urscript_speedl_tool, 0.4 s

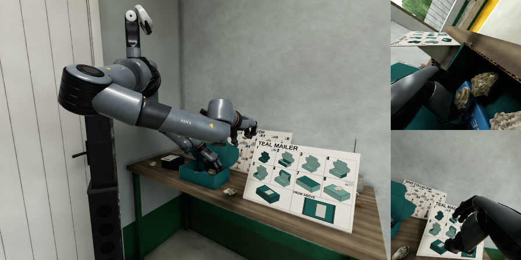R 176 167 739, 17 85 50, 77 -43 47, 50, tips 17 14 124, 27 80 125, 6 80 124, -13 41 67. L 99 439 1122, 21 94 27, -78 0 62, 55, tips 16 -11 124, 27 -82 124, 6 -82 124, -13 -40 67. Base. Camera 501, 0 18 98, 100 1 0

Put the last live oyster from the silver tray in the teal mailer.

speedl(in_tool([0.000, 0.000, 0.000, 0.00, 0.00, 0.00]), a=5) # right
rq_move(123) # right
set_thumb([0.000, 0.000, 0.000]) # right
set_index([0.000, 0.000, 0.000]) # right
set_middle([0.000, 0.000, 0.000]) # right
set_ring([0.000, 0.000, 0.000]) # right
speedl(in_tool([-0.031, -0.003, -0.253, -0.08, -0.14, -0.30]), a=5) # left
rq_move(109) # left
set_thumb([0.000, 0.000, 0.000]) # left
set_index([0.000, 0.000, 0.000]) # left
set_middle([0.000, 0.000, 0.000]) # left
set_ring([0.000, 0.000, 0.000]) # left
set_base([0.000, 0.000, 0.000])
